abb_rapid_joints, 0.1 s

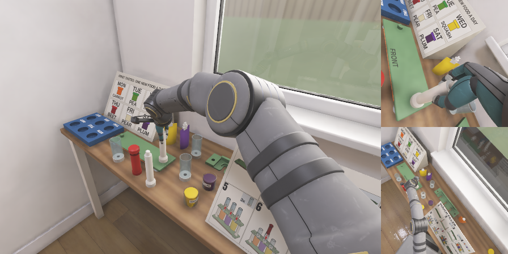R joints -32 62 22 57 -57 40 62, 547 406 128, -1 0 -100, 97 24 -1, 18, tips 13 22 104, 18 54 105, 3 51 105. Torso joints 548. Base. Camera 2 147 532, 83 23 -51, 29 -96 4
MoveAbsJ [-32.1,62.3,22.4,56.9,-57.4,40.1,61.7], vmax, fine, tool0;
g_MoveTo 17.7;
Set_thumb [12.9,22.0,104.5];
Set_index [17.8,53.8,105.1];
Set_middle [3.4,50.7,105.2];
Set_torso [548.4];
Set_base [0.0,0.0,0.0];

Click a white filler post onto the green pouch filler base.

MoveAbsJ [-32.4,63.6,21.7,56.6,-57.8,39.1,62.4], vmax, fine, tool0;
g_MoveTo 2.3;
Set_thumb [13.9,42.0,98.5];
Set_index [16.8,41.8,101.1];
Set_middle [3.4,42.7,102.2];
